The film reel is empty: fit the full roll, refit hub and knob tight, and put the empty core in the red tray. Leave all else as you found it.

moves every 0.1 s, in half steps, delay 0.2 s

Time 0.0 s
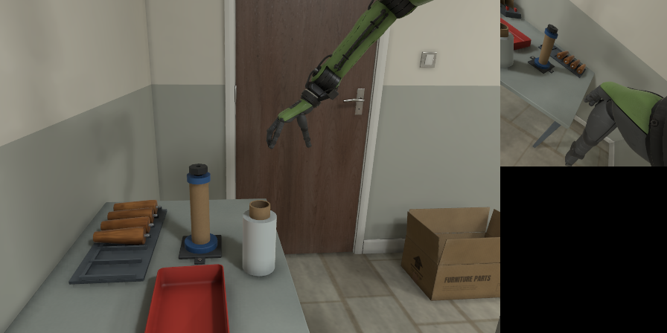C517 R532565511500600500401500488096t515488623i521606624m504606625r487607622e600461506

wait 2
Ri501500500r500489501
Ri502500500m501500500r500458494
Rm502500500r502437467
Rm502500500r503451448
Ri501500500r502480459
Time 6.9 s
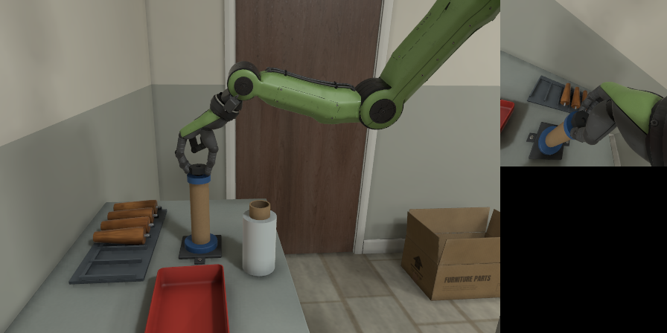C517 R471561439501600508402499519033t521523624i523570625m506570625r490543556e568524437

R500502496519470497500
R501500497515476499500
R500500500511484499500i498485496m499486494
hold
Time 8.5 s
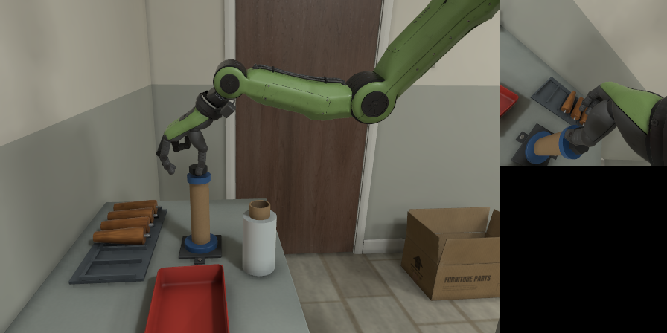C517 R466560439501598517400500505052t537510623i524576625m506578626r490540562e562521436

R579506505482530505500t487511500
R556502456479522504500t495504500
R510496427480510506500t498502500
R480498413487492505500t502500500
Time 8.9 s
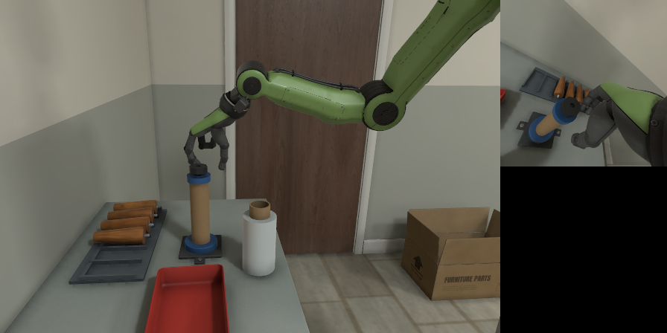C517 R479561445502600506404500527047t513516624i523579625m506578626r490540566e574527442

R470498410494480501500i503487500
R446498442i501483500m502491499
R426498495500498500500i500495500m502489498
R449498544500512500500i500501500m501497499
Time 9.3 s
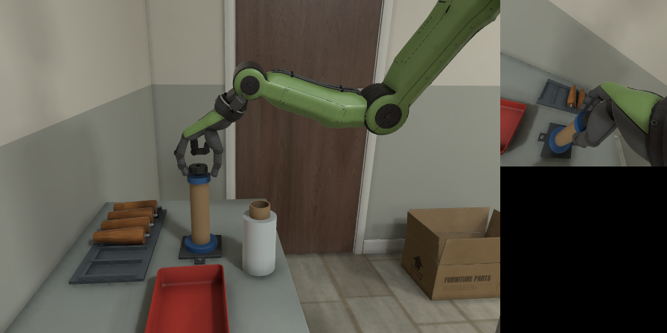C517 R471561431500600500402500521046t515516624i524576625m506579626r490540566e567525433

R493504573500520500500m500501500
R520502579500524500500
R537500577502524499500t492503500
R564502546503514501500t480509500
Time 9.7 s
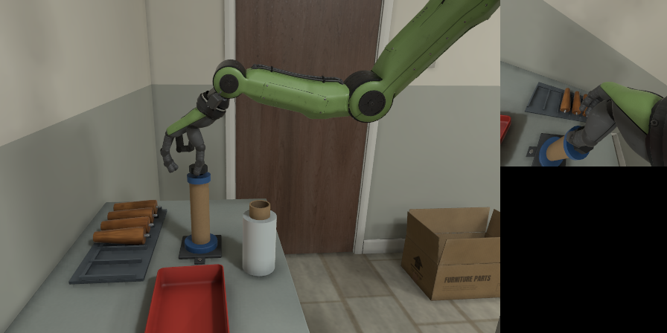C517 R466560441500600499406501533054t533508624i524577625m506577625r490540566e562520438

R578502503501502502500t485517500
R551504456500488500500t495506499
R506498425500478500500t500501500
R479498412500472500500t502498500
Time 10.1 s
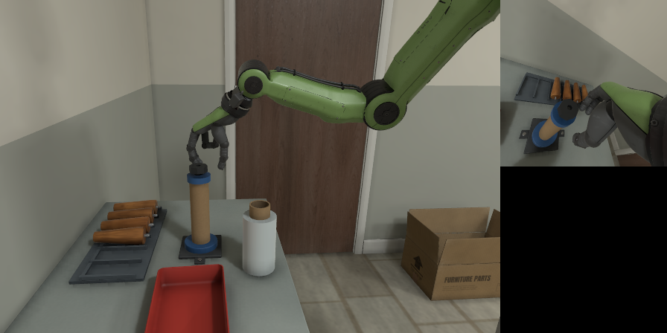C517 R479561445500600500407500536045t513518624i523577625m506578625r490540566e574527442

R467500409499472498500i504489500
R446500442i501484499m502491499
R426500495500498500500i500495500m501489499
R450498543499512503500i500500501m500497499
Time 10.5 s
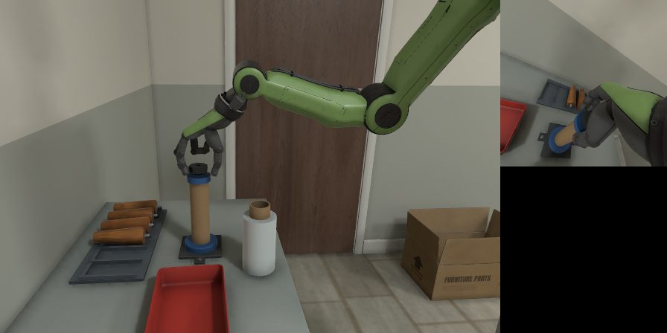C517 R471561431501600500402501521047t515516624i524577625m506579625r490540566e567524433

R493502573498520501500i500502500m501500500
R520502579500524500500i500501500m500502500
R535500577502524499500t492503501
R561500545503514501500t481511500
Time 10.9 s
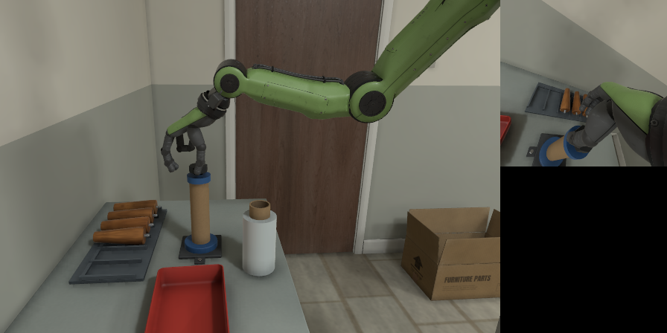C517 R466560441500600499406500533055t532507624i524577625m507577625r490540566e563520438

R577502501501502502500t487518500
R552506457500488500500t496506499
R506498425500478500500t501500500
R480496413500472500500
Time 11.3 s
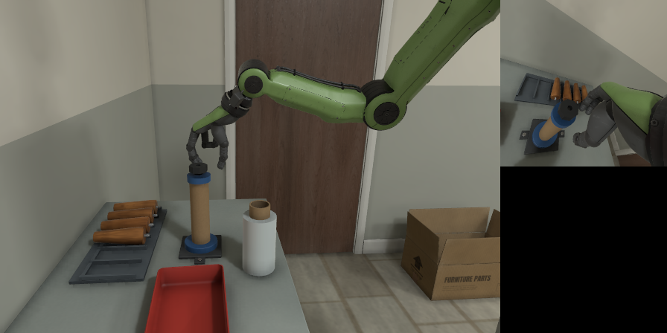C517 R479561444499600500407500536044t512519624i523578626m506578625r490540566e574527442

R467500409499472498500t502498500
R445500441i501483499m502491499
R425498494500498500500i500495499m502489499
R449496544500512500500i501500500m501497500
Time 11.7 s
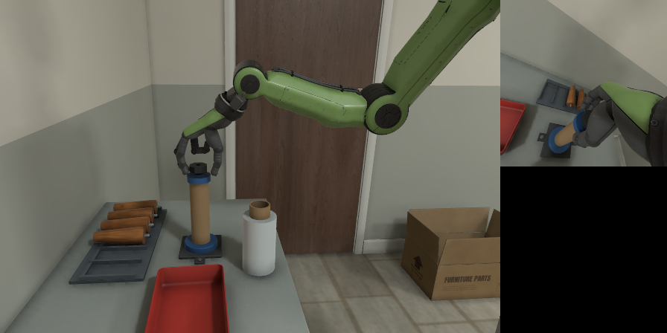C517 R471561431500600500402500521046t515517624i524577625m506579625r490540566e567524433

R493502573500520500500i500502500m500500501
R519502580500524500500
R535502577503524501500t492503500i500501500
R564502546503514501500t481510501
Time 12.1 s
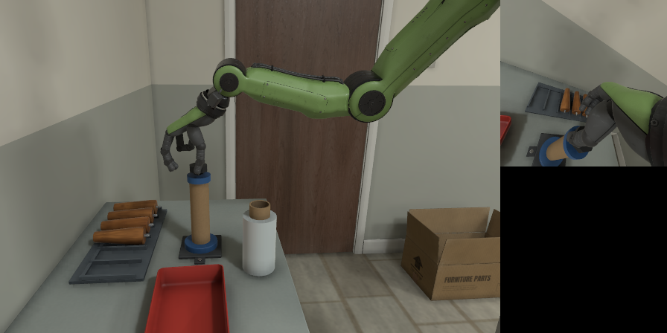C517 R466560441501600499406501533055t532507624i524577625m506577626r490540566e562520438

R580502502501502502500t486518500
R551504458500488500500t495506499m500500499
R506498429500478500500t500501500
R489498443t502498500
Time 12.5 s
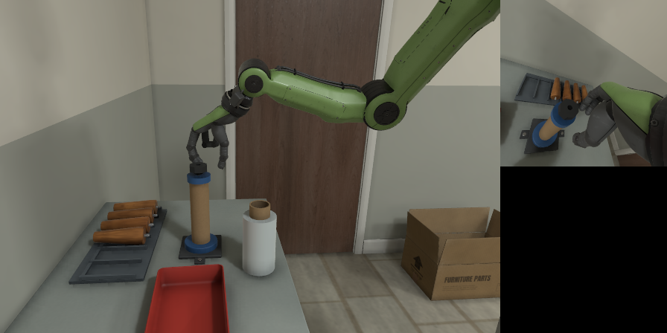C517 R479560444500600500407500536044t513518624i524578625m506577626r490540566e574527442

R491500460499492498500i502489500
R502500474i501483500m501497500
R510500479500496500500i501482500m502494500
R511500486i500480499m502490499
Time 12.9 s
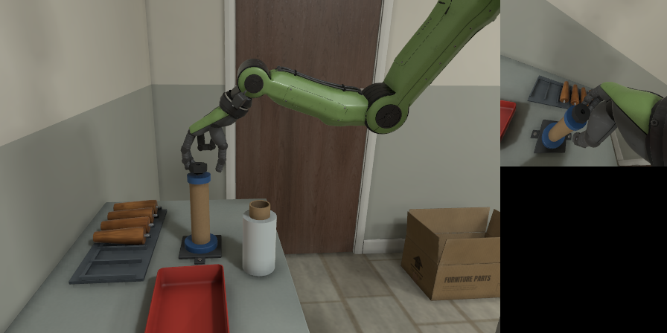C517 R476560439500600500405500530055t515517624i524588625m505585626r490540566e572526439

R512502489i499479498m502487498
R514502493499500498500i497479498m501485498
R513502486499498498500i496479497m501484497
R507502461501488497500i496479497m500482497
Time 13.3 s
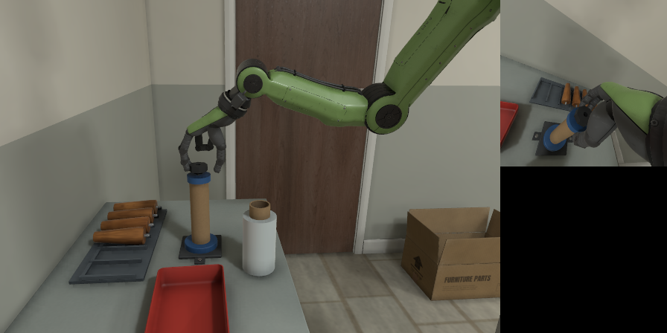C517 R475560438499600500404499529053t515517624i527583626m507586626r490540566e572526438

R492502446501482497500i496480496m500481496
R454502472m499479496
R426500513500502500500i500509502m499485497
R449498549500514500500i501514503m500502501
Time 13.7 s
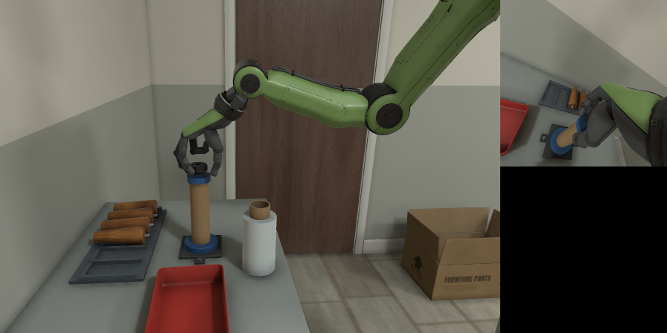C517 R471560431500600500402500520034t515517624i523562622m507569623r490540566e567524433

R494502568500520500500i501512502m500510502
R521500577500524500500m500511502
R538502575502524499500t492504500i500502500
R566502545t485510501
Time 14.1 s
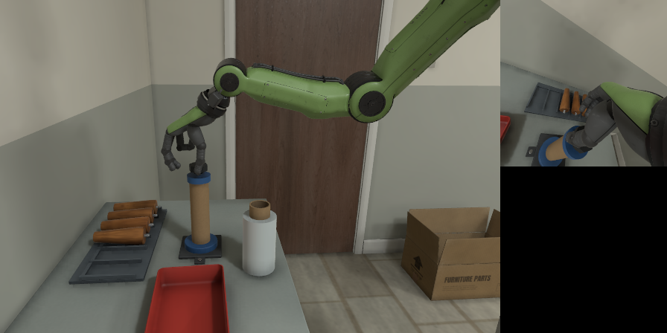C517 R466560441500600499406500533054t532507624i524576625m507575624r490540566e563520438

R578502498501500502500t489516500
R547504451500486500500t494506499
R503498422500476500500t498501500
R478496413500472500500t500498500
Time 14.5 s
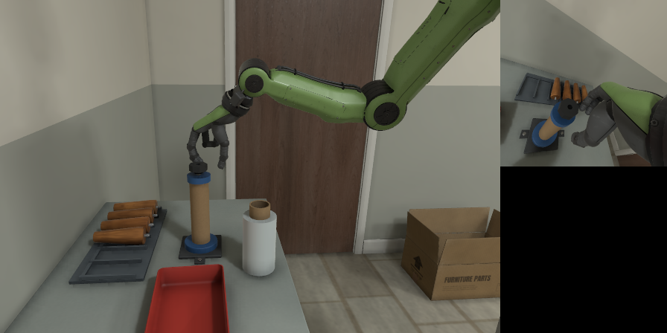C517 R479560444500600500406500535044t514518624i523578625m507577625r490540566e574527442

R465500410499474498500t501498500i504487500
R442500444499484498500i501484500m502490499
R427498497500498500500i500496500m501490499
R455496548500512500500i500501500m500498500
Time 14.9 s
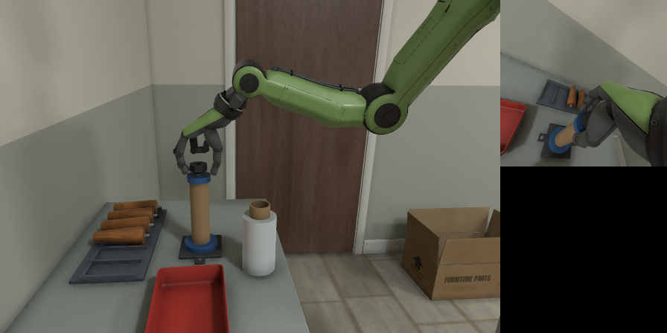C517 R470560431500600500402500521046t515517624i524576625m506579625r490540566e567524433

R496502576498522501500m500501500
R520502582498526501500
R537502576502522499500t492503500
R566502540503512501500t485511501
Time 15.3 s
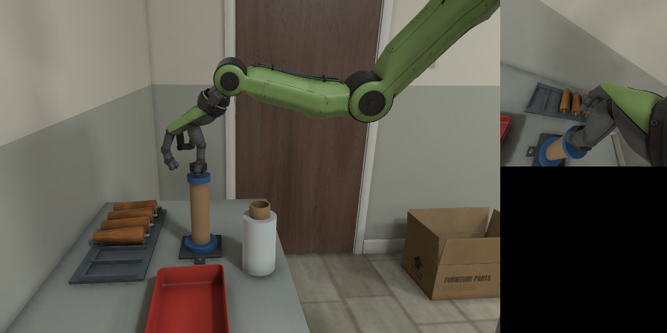C517 R466559441500600499406501534056t532506624i524577625m506577625r490540566e562520438

R577504497501500502500t489517500
R546504454500486500500t494505499
R503498422500476500500t498500500
R479498412500472500500t501498500
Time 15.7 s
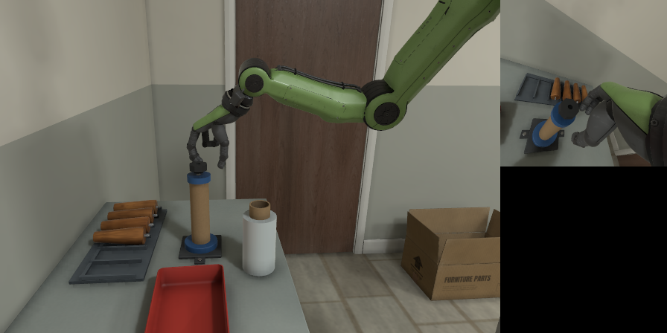C517 R479560444500600500406500535044t514519624i523578625m506577625r490540566e574527442

R466500412499474498500i503487500
R443504450i501486500m502489499
R426498504500500500500i500497500m500491499
R454498551500512500500i500501500m500498500
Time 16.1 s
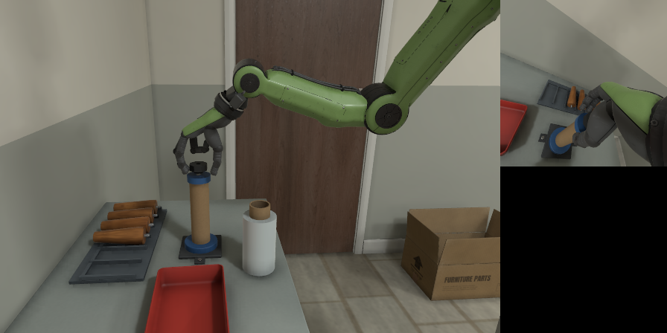C517 R470560430500600500402500521046t515517624i524576625m506578625r490540566e567524433

R500504565498522501500m500501500
R535502538491526505500
R551502512489524505500t492502500
R535502502491514505500t490506500
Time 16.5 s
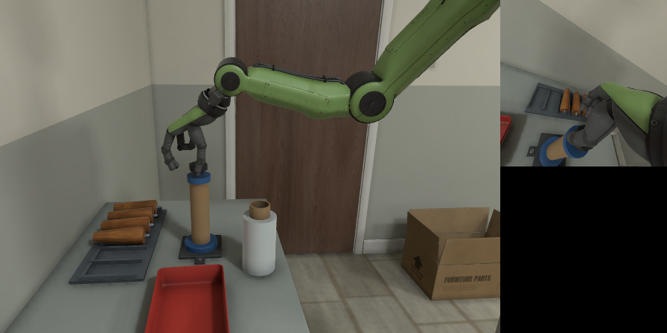C517 R467559439499600497406500534051t524511624i524577625m506577625r490540566e564522437

Rt495503500
R498502496t498501500
Rt501500500
hold
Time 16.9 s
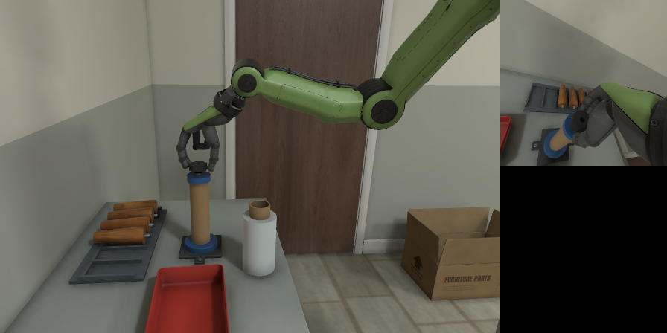C517 R471560439496600493408499540045t514517624i524577625m506577625r490540566e569524439

R502498499
hold
R500500500
hold
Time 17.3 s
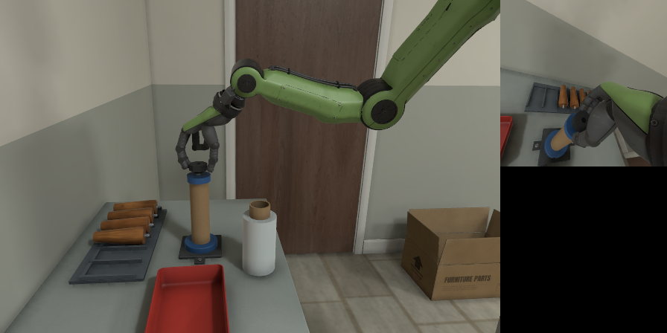C517 R472559439497600493408499540045t515517624i524577625m506577625r490540566e569524439

hold
hold
Rt500501500i500499500
Rt500505500i500495500m500496500
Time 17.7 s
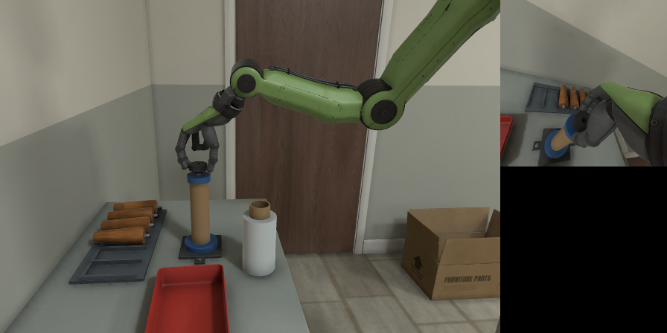C517 R472559439497600493408499539045t515517624i524577625m506577625r490540566e569524439

R500502500
Rt500505500i500495500m500496500
Rt500499500i500498500m500496500
Rt500501500i500499500m500499500
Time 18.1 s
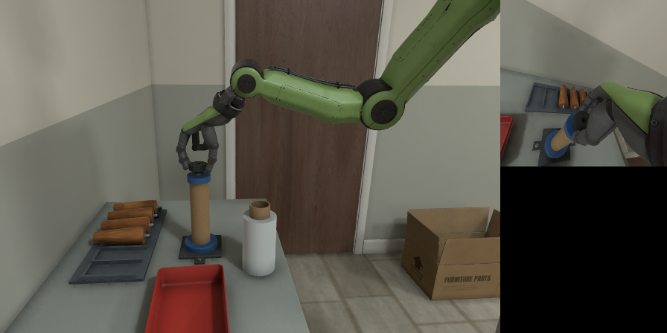C517 R472560439497600493408499539038t515520625i524573625m506574625r490540566e569524439

Rt500507499i499498500m500499500r500500499
Rt501512498i499496499m500497499r500500497
Rt501512498i499495499m500496499
Rt501512498i500493499m500494499r500500497
R500500500502498499500r500500497
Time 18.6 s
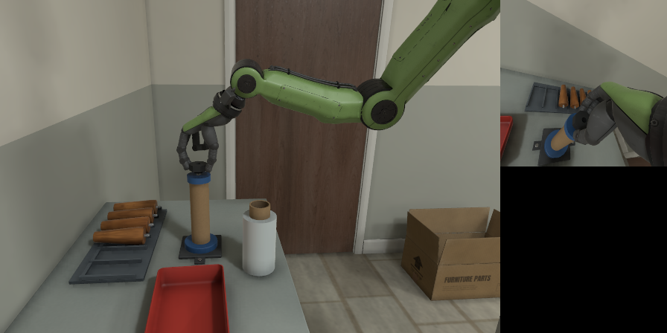C517 R472560439497600493408499539036t515522624i524572625m507573625r490540563e569524439

R499500498507488496500
R498498496514478493500r500501497
R500496496517472494500
R500494496518474495500
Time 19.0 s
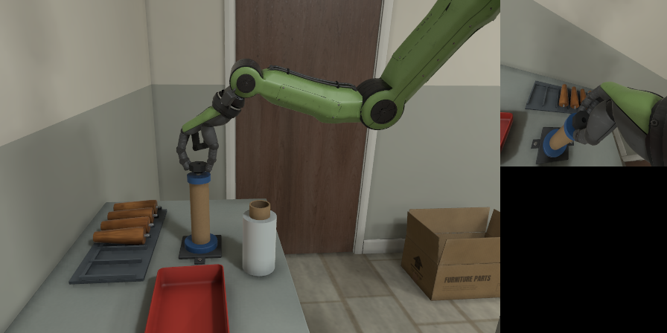C517 R472560439500600499405500532036t515522624i524572626m507573625r490541560e568524438

R499494498510484497500m499494498r500501498
R500494500
hold
Rr500501498
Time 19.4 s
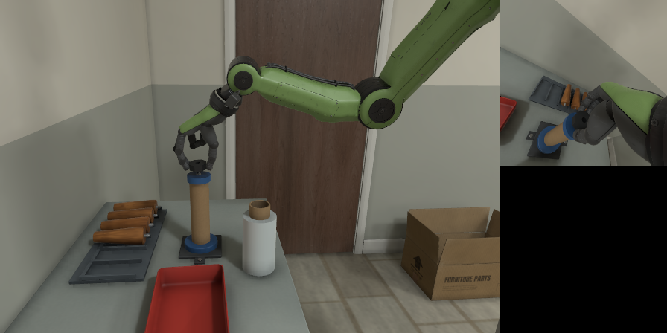C517 R472559439502600507402500520035t515522624i524572626m506573625r490542557e567524437

hold
hold
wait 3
R499498503
hold
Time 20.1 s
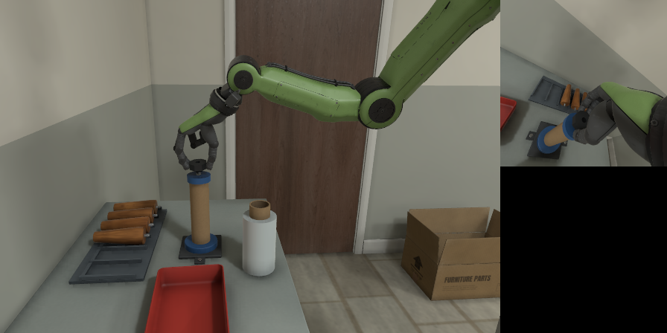C517 R472558439502600507402500520035t515522624i524572626m506573625r490543555e567524437

hold
R500500500
R500498500t500511498m500495499
R500492500t499509498i499495499m500496499
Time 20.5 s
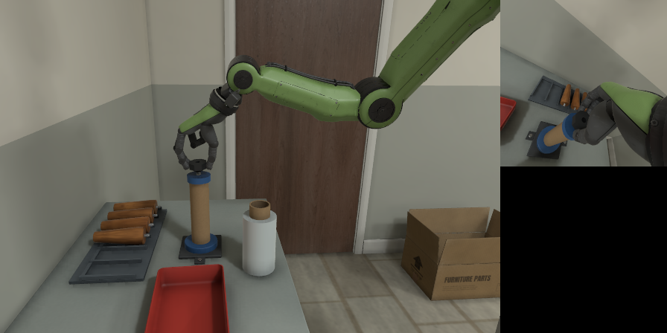C517 R472558439502600507402500520035t516522625i524572626m506573625r490543555e567524437

R501484502t499508498
R503474505500502500500t500507499m500497499r500500501
R507468514500508500500i499496499
R521474536498518501500t501507499
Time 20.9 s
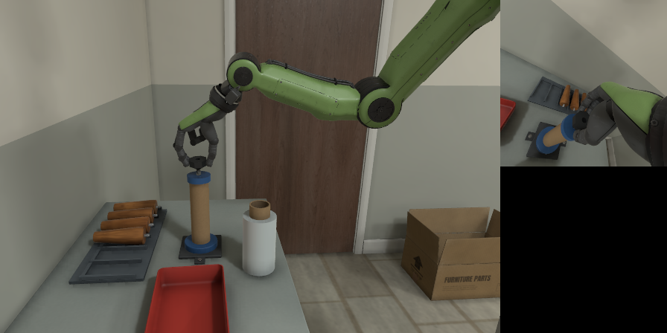C517 R472555439502600507402500521036t515521624i524572625m506573625r490543556e567523438

R535488560496530502500i499497499r500500501
R543516575496536502500t501507499r500499501
R544542576496536502500r500499501
R539566568495532503500m500498499
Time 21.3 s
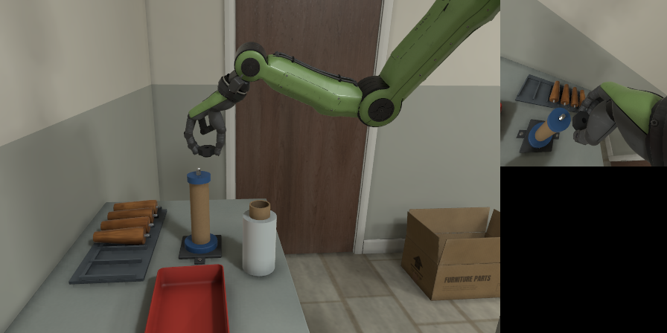C517 R478553450502600505408500539036t515521624i524572625m506573625r490543557e571524446

R531578556493528504500r500500501
R524588542t500506499i500497500
R519594533
R515598526500496500500
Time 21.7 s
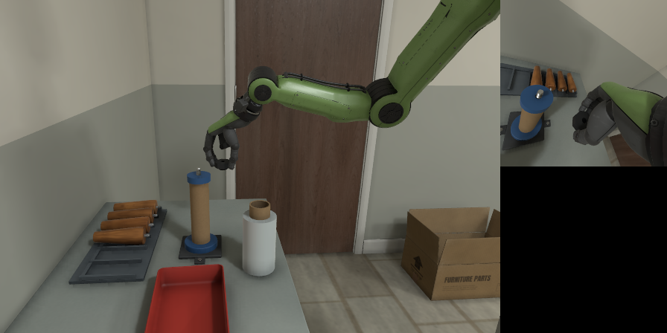C517 R485569462500600500417500556036t515521624i524572625m506573625r490542558e579526452

R512600519500492500500
R508600512500490500500
R505598509501490502500
R503588505501490502500
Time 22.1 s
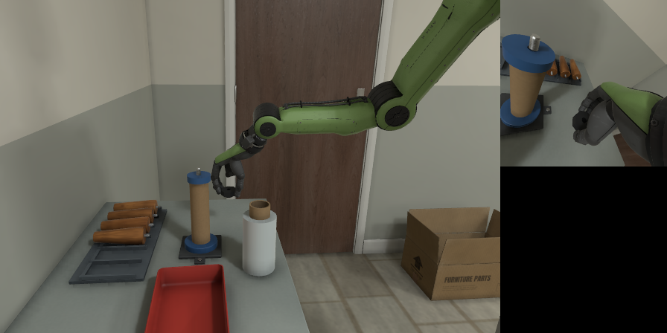C517 R487591466501600500414501552036t515521624i524572626m506573625r490542558e581527451

R502574504500490500500
R501552502500492500500
R501532502
R500514500
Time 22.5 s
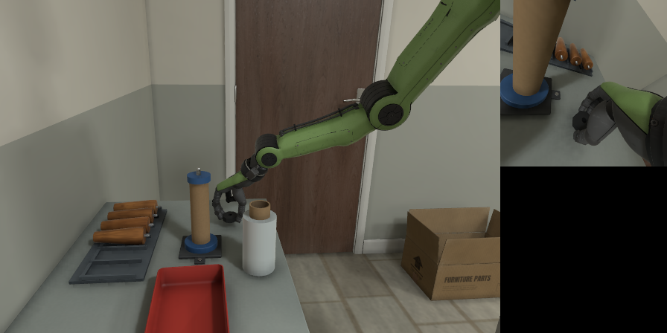C517 R488607467500600500411500546036t515521624i524572626m506573625r490542558e575526447

R500504500
hold
hold
R502500499t501505500
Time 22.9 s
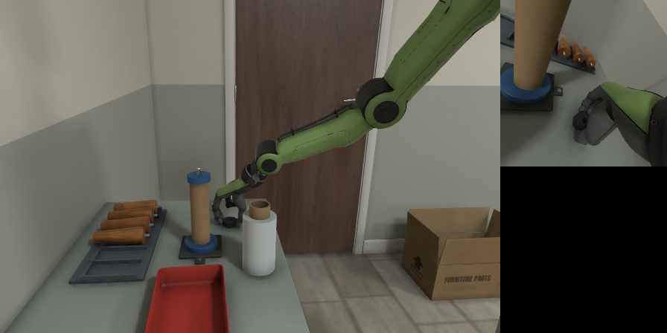C517 R488609467500600500411500545036t514521624i524572625m506573625r490542558e573525446

R502498499500500500500t500502500i500499500m500499500
R501496502t500499500i500501500m500501500
R501490502t500498500i500502500m500502500
R500470500500504500500t500497500i500504500m500504500
R499444498500506500500t500496500i500505500m500505500
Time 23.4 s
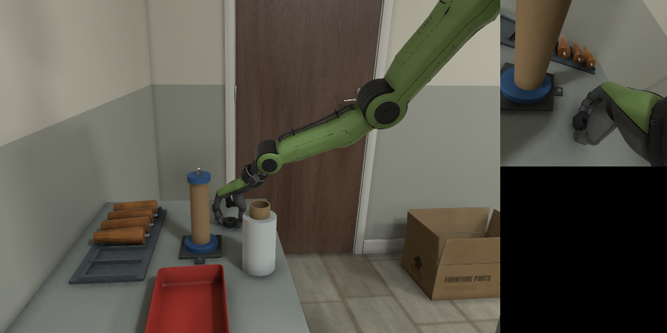C517 R488608467500600500411500545039t514520625i524573626m506574625r490542558e574525447

R496418493500508500500t500489500i500512500m500512500r500499503
R493402486500508500500t501488500i500512500r500499505
R485396476500506500500r500499505
R480398465r500499504
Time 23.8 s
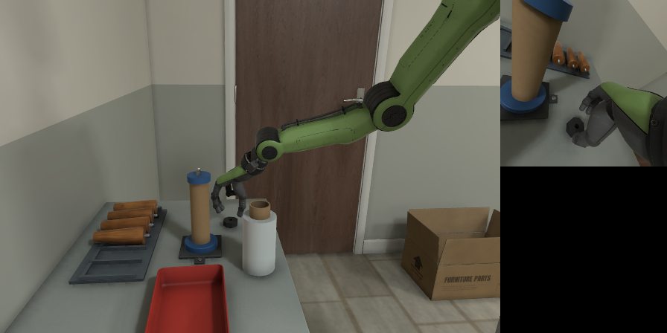C517 R487595466500600500413500550056t514512625i524583626m506584625r490541560e581527450

R473400456500498500500r500499503
R469406448500492500500
R466414439500486500500
R463424431499482498500
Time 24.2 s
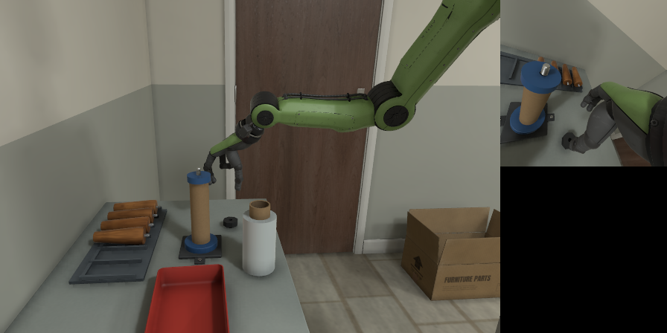C517 R483573459499600500413499550067t515506625i524588626m506587625r490540565e578526449

R459442429499478498500
R458462432500476500500
R469492448500482500500
R482514469500488500500
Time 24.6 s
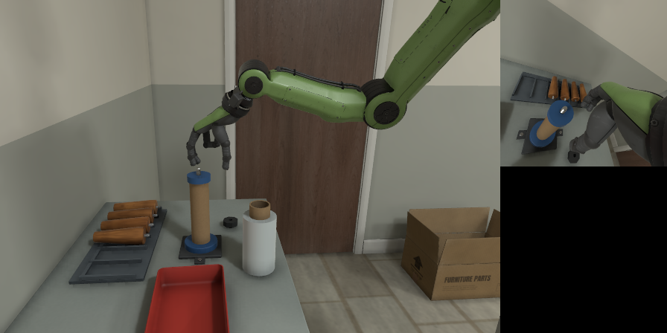C517 R475559445500600500407500537067t515505625i524588626m506587625r490540566e569524441

R495516487
hold
hold
R499500498
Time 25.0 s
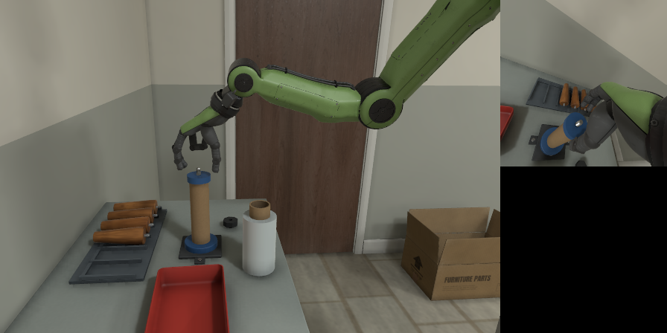C517 R472560439500600500405500530067t515505625i524588626m506587625r490540566e568524438

R499502498t500503500i500497500m500496501
R499510498500498500500t500504500i500496500m500495501
R499520498i500496500m500495500
R500524500t500504500i500496500m500495500
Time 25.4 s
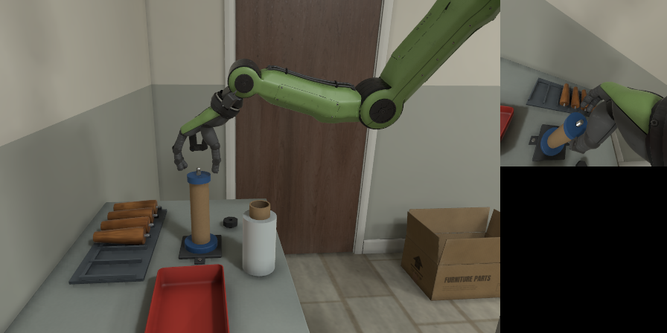C517 R471561439500600500404500530062t515508625i524586626m506584626r490540566e568524438

R500524500i500496500m500494500
R500518500500498500500t500504500i500495500m500495500
R500508500t500504500i500495500m500494500
Rt500504500i500495500m500499500
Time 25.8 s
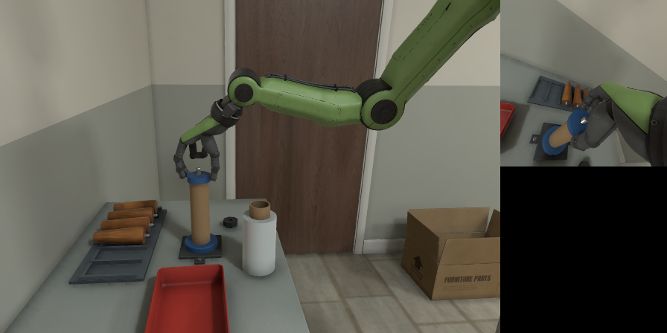C517 R471565439500600500404500529052t515512625i524580626m506578626r490540566e568524437

Rt500499500i500494500
Rt500500499i500499500m500498500
Rt500505500i499498500m500495499
R502502499t500510499i499496499m500494498r500501498
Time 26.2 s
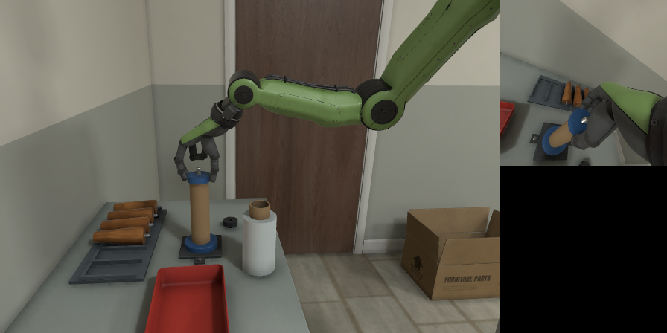C517 R471566439500600500404500528050t515512625i524577626m506577626r490540566e568524437

Rt500512499i499494499m500493498r500500497
Rr500500497
Ri500494499r500500497
R500496500t501510499r500500497
